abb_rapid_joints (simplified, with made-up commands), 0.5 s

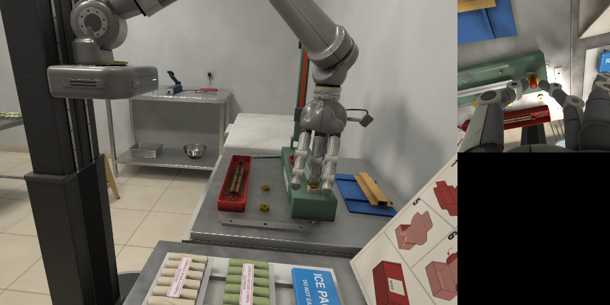R joints -13 56 -36 91 23 54 53, 645 -142 110, -1 -5 -100, -26 -96 5, 19, tips 0 -22 175, 30 120 162, 0 20 178, -30 120 161. Torso joints 945. Base. Camera 499 -794 366, -10 94 -32, 99 11 3
MoveAbsJ [-12.6,56.0,-35.8,90.6,23.2,53.8,53.4], v10, fine, tool0;
g_MoveTo 19.0;
Set_thumb [0.0,-22.1,175.4];
Set_index [30.3,119.6,161.5];
Set_middle [0.0,20.2,178.0];
Set_ring [-30.3,120.2,160.6];
Set_torso [945.1];
Set_base [0.0,0.0,0.0];

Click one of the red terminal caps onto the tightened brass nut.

MoveAbsJ [-13.1,54.2,-36.7,90.9,21.6,55.6,53.4], v40, fine, tool0;
g_MoveTo 19.8;
Set_thumb [0.0,-22.5,175.2];
Set_index [30.3,123.0,158.1];
Set_middle [0.0,20.3,177.9];
Set_ring [-30.3,125.3,156.3];
